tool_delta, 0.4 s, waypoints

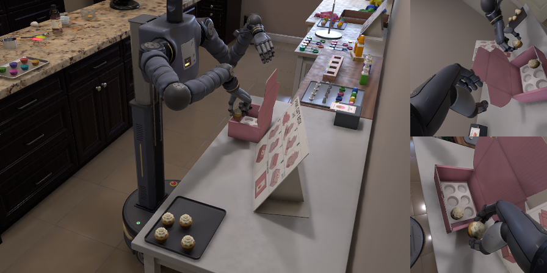R 161 826 1573, -13 99 0, 93 12 36, 37, tips 14 21 125, 24 72 125, 6 73 125, -10 41 61, -21 40 56. L 298 687 1846, 34 86 -39, 9 38 92, 32, tips 15 -23 124, 21 -70 125, 4 -71 125, -12 -71 121, -28 -73 109. Base. Camera 964, 1 52 86, 100 -3 0

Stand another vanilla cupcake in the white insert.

R574574507491499489485t500503500i500499500m500498499r500500500l500500500 L500500500500500500501t499500500i500500500m500500500r500500500l500500500 B500500500
